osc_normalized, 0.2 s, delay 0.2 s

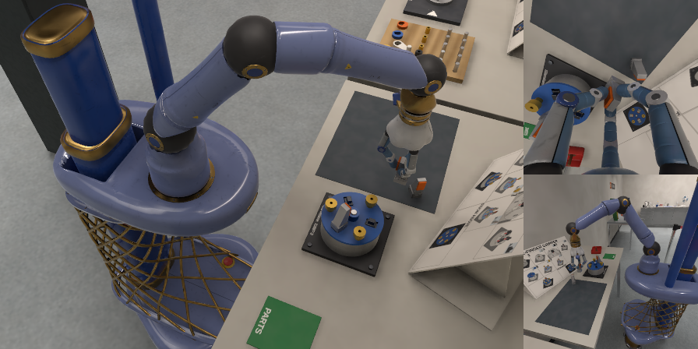R 531 172 985, 3 0 -100, 100 2 3, 15, tips 0 -12 145, 16 9 146, -14 7 146. Base. Camera 550 -569 1817, -27 56 -78, 91 42 -2

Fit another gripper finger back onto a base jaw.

[-0.053, -0.291, 0.013, 0.003, -0.014, 0.000, 1.00, 0.000, 0.000, 0.000, 0.000, 0.000, 0.000, 0.000, 0.000, 0.000, 0.000, 0.000, 0.000]
